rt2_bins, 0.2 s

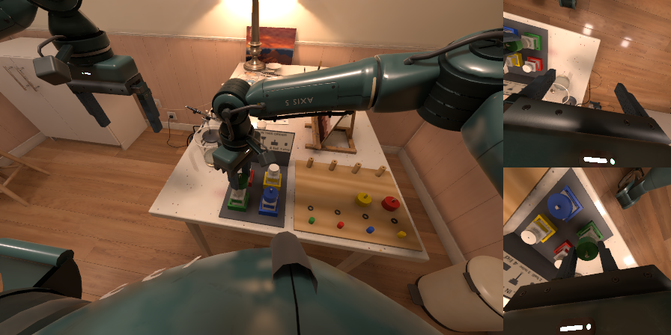R 395 88 124, 0 -1 -100, -91 42 0, 38. L 390 314 270, 0 0 -100, 0 100 0, 110. Base. Camera 107 13 493, 66 11 -74, 16 -99 0

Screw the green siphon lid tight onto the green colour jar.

0 127 133 122 129 129 136 176 128 128 128 128 128 128 0 128 128 128
